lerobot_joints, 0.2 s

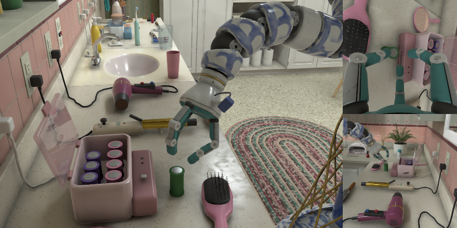R joints -6 2 -22 27 -24 -25 27, 754 66 96, 59 28 -76, 72 -61 33, 39, tips 0 -29 145, 23 13 144, -23 13 144. Torso joints 731. Camera 987 580 458, -35 -83 -44, -92 39 0
{"j1.pos": -5.9, "j2.pos": 2.1, "j3.pos": -21.6, "j4.pos": 27.2, "j5.pos": -24.5, "j6.pos": -24.8, "j7.pos": 27.1, "grip.pos": 27, "thumb_x.pos": 0.0, "thumb_y.pos": -29.0, "thumb_z.pos": 144.5, "index_x.pos": 22.9, "index_y.pos": 13.2, "index_z.pos": 144.0, "middle_x.pos": -22.8, "middle_y.pos": 13.2, "middle_z.pos": 144.0, "t1.pos": 731.4}

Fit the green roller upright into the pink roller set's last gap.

{"j1.pos": -4.0, "j2.pos": 2.3, "j3.pos": -21.6, "j4.pos": 25.7, "j5.pos": -23.9, "j6.pos": -23.5, "j7.pos": 28.0, "grip.pos": 40, "thumb_x.pos": 0.0, "thumb_y.pos": -36.2, "thumb_z.pos": 147.1, "index_x.pos": 31.6, "index_y.pos": 18.5, "index_z.pos": 146.6, "middle_x.pos": -31.6, "middle_y.pos": 18.5, "middle_z.pos": 146.6, "t1.pos": 731.3}
